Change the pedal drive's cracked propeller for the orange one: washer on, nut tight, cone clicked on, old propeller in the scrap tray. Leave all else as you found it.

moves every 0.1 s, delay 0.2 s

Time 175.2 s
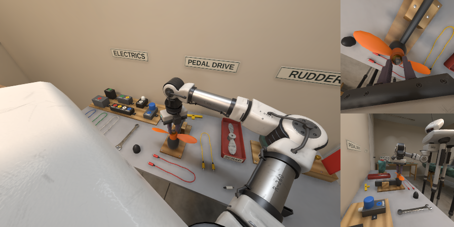C541 R503615351500600500582500557026e577564301

R500501500499446500500
R499500500499447500500
R499500500499447500500
R500500500500447501500e500502500
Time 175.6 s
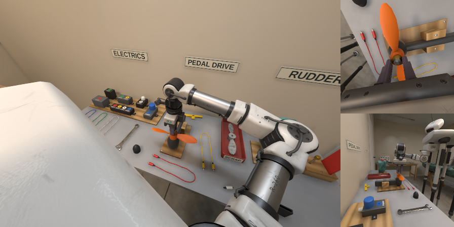C541 R503615351500600500525500597026e577568301

R501500500500447501500e500493498
R501500500500446500500
R500500500499446500500
R499500500499447500500
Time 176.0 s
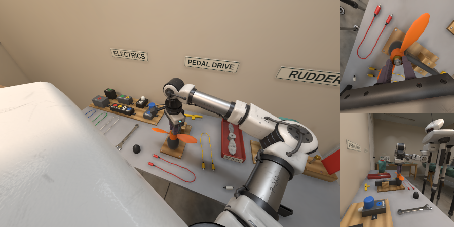C541 R503615351500600500448500585026e578569302

R500500500500447500500e500495499
R500500500500447500500
R500500500499447500500
R500501500499447500500
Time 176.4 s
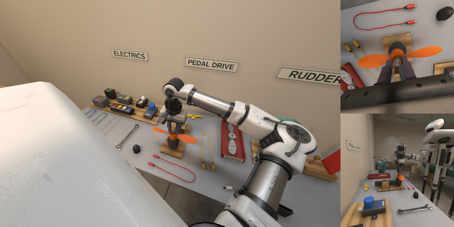C541 R503615351500600500402500521026e577570302

R500500500500452500486
R500499500500469500500
R500500500499488500500
R500500500500497500500
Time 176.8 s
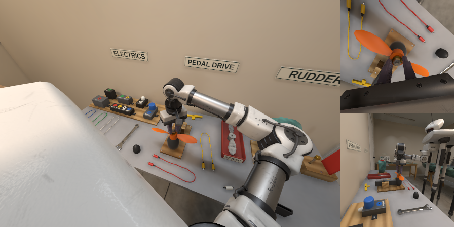C541 R502615351500600500413500451026e577572302

hold
hold
R499501500499501500495
hold
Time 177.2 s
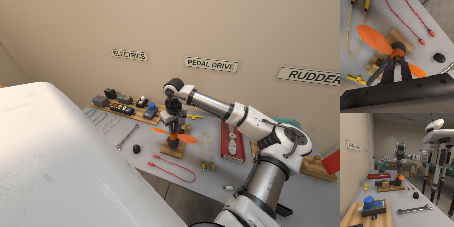C541 R503615351500600500416500446016e577572302

hold
R499501500500523500500
R499501500501545500500
R499501500501553500500
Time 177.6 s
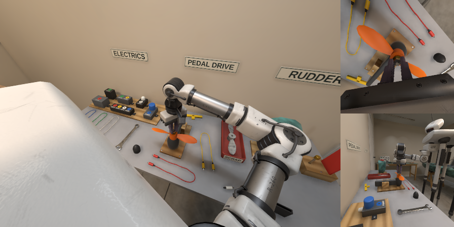C541 R503615351500600500410500457016e577572302

R499501500501554500500
R500501500501553500500
R500501500501553500500
R500501500500554500500
